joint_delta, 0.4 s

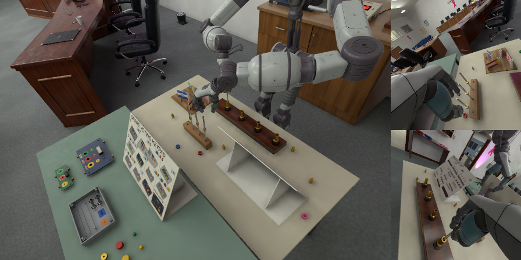R joints 38 40 -54 128 36 -70 22, 480 -10 194, 3 2 -100, 69 72 4, 2, tips 21 45 153, 34 66 154, 9 70 154. L joints 82 46 -83 93 90 -51 -17, 723 128 283, 0 -1 -100, -52 86 0, 33, tips 22 -31 154, 33 -84 154, 9 -84 155. Torso joints 565. Base. Camera 1160 815 1017, -31 -61 -73, -80 58 -14

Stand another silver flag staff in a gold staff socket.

R499499499498500501499498t500510497i500497499m500493497 L520462478529315500819501t500500500i500500500m500500499 B500500500
